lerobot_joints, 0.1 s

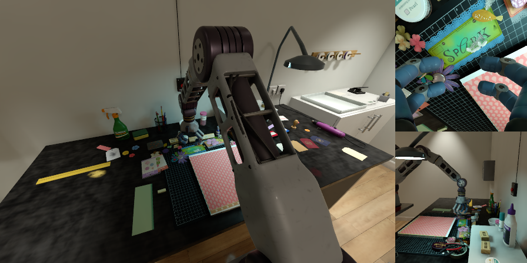R joints 1 46 87 -2 50 121, 928 -20 821, -4 -2 -100, -51 -86 4, 46, tips 18 -32 133, 18 30 130, -18 30 130, -18 -30 130. Torso joints 347. Camera 316 160 1337, 78 -28 -56, -34 -94 0
{"j1.pos": 1.3, "j2.pos": 45.5, "j3.pos": 86.8, "j4.pos": -1.9, "j5.pos": 50.0, "j6.pos": 121.0, "grip.pos": 37, "thumb_x.pos": 18.4, "thumb_y.pos": -32.3, "thumb_z.pos": 133.2, "index_x.pos": 18.4, "index_y.pos": 30.1, "index_z.pos": 129.9, "middle_x.pos": -18.4, "middle_y.pos": 30.3, "middle_z.pos": 129.6, "ring_x.pos": -18.4, "ring_y.pos": -30.0, "ring_z.pos": 129.9, "t1.pos": 347.2}

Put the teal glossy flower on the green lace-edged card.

{"j1.pos": -3.2, "j2.pos": 45.5, "j3.pos": 87.5, "j4.pos": -0.1, "j5.pos": 53.6, "j6.pos": 130.7, "grip.pos": 38, "thumb_x.pos": 18.4, "thumb_y.pos": -31.9, "thumb_z.pos": 131.3, "index_x.pos": 18.4, "index_y.pos": 32.7, "index_z.pos": 130.5, "middle_x.pos": -18.4, "middle_y.pos": 31.9, "middle_z.pos": 131.3, "ring_x.pos": -18.4, "ring_y.pos": -32.0, "ring_z.pos": 130.9, "t1.pos": 347.2}
